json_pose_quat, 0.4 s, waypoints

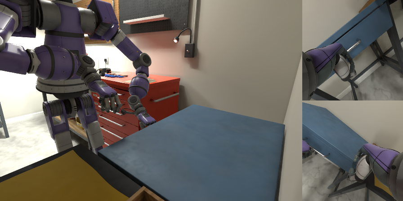R 359 -25 923, 13 2 -99, 99 9 13, 15, tips 17 26 107, 17 68 108, 6 43 74, -10 40 66. L 386 178 738, 34 -8 -94, -91 20 -35, 0, tips 17 -38 106, 20 -49 107, 7 -43 68, -10 -42 61. Base. Camera 865 -380 1156, -62 73 -28, 76 65 1
{"right": {"position": [0.359, -0.025, 0.923], "rotation": [0.044, 0.674, 0.735, 0.052], "gripper": 0.015, "thumb": [0.017, 0.026, 0.107], "index": [0.017, 0.068, 0.108], "middle": [0.006, 0.043, 0.074], "ring": [-0.010, 0.040, 0.066]}, "left": {"position": [0.386, 0.178, 0.738], "rotation": [0.112, -0.616, 0.767, -0.139], "gripper": 0.000, "thumb": [0.017, -0.038, 0.106], "index": [0.020, -0.049, 0.107], "middle": [0.007, -0.043, 0.068], "ring": [-0.010, -0.042, 0.061]}, "base": [0.000, 0.000, 0.000]}

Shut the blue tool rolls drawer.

{"right": {"position": [0.360, -0.025, 0.922]}, "left": {"position": [0.378, 0.178, 0.746], "rotation": [0.109, -0.619, 0.766, -0.135], "thumb": [0.017, -0.036, 0.106], "index": [0.019, -0.056, 0.108], "middle": [0.007, -0.043, 0.069], "ring": [-0.010, -0.041, 0.061]}, "base": [0.000, 0.000, -0.001]}
